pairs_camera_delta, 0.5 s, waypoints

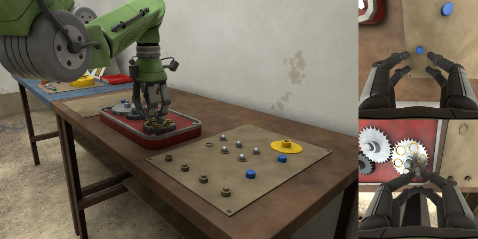R -75 -12 709, 1 94 33, 64 25 -72, 11, tips 18 -14 146, 18 14 146, -18 6 144, -18 -7 144. L -123 -124 1135, 1 95 32, -62 -25 74, 36, tips 19 26 147, 18 -26 146, -18 -26 147, -18 25 147. Base. Camera 1082, -1 -95 -32

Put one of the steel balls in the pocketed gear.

R: position x=+0 y=+18 z=+6 grip=-11 thumb thumb_x=+0 thumb_y=+6 thumb_z=-2 index index_x=-1 index_y=-9 index_z=-3 middle middle_x=+0 middle_y=-3 middle_z=-1 ring ring_x=+0 ring_y=+3 ring_z=-1 | L: position x=+1 y=+0 z=+0 rotation rx=-0.1 ry=+0.1 rz=-0.1 grip=+1 thumb thumb_x=+0 thumb_y=+0 thumb_z=+0 index index_x=+0 index_y=+0 index_z=+1 middle middle_x=+0 middle_y=+0 middle_z=+0 ring ring_x=+0 ring_y=+0 ring_z=+0 | base forward=+0 left=+0 turn_left=+0.0
